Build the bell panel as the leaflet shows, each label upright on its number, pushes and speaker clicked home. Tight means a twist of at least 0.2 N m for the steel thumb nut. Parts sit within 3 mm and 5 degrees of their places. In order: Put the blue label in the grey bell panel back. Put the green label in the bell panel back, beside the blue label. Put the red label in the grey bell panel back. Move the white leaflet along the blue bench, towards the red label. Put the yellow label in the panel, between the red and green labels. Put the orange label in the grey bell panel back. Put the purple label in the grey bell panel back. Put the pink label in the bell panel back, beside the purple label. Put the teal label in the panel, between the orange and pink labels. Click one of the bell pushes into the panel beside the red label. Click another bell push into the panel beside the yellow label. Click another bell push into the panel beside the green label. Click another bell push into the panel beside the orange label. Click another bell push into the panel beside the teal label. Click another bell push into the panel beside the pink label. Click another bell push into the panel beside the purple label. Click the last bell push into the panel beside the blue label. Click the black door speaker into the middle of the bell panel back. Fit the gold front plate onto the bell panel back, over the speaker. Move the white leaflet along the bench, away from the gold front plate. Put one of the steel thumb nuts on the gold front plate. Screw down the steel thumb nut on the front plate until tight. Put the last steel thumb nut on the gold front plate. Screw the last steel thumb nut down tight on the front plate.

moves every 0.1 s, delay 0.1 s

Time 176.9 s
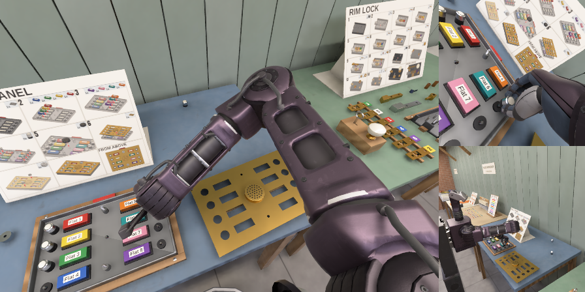C550 R457628308500600500435500576014t512525604i520551605m505552605r491536547l482535543e525556324

R500510498501500499500
R499514498
R499512499t501510497i499495498m500495498
R500509499t500503499i500498499m500498499
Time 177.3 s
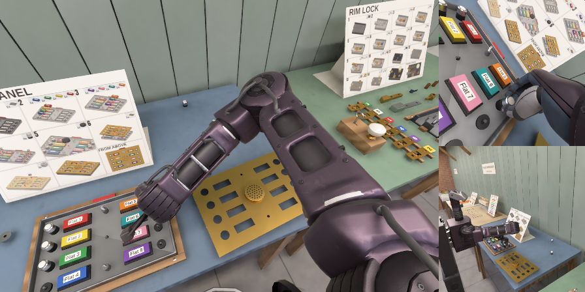C550 R457631308501600501435500576014t512525604i520551605m505552605r491536547l482535543e524558324

R500504499t500499500i500501500m500501500
R500501499t500497500i500503500m500503500
R500498499
R500490500
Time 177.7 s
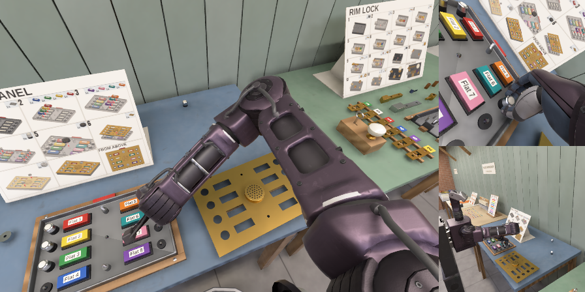C550 R458633308501600501435500576019t512523604i520554605m505555605r491536547l482535543e524560324

R500483500499500501500t500505500i500496500m500495500r500498508l501498507
R499486500
Ri500496500m500495500
R499500499t500504500i500495500m500495500
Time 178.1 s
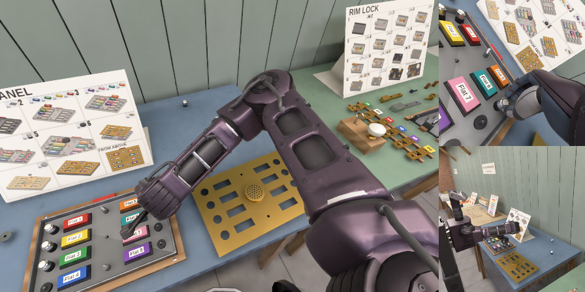C550 R458628308500600500435500576012t512526604i520551605m505551605r491534554l482533549e525557325

Rt500504500m500495500
R500501499t500504500i500495500m500495500
R500503499t500504500i500495500m500494500e498498500
R500509499t500504500i500495500
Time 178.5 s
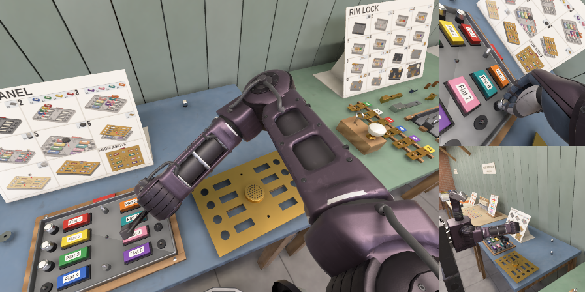C550 R458629308500600500435500576003t512531604i520546605m505545605r491534555l482533550e526557324

R499514499t500504500i500499500
R500515498t501502499i500499499
R501511498t501505498i499498499m500500499
R501496499t501500499i500502500m500505501
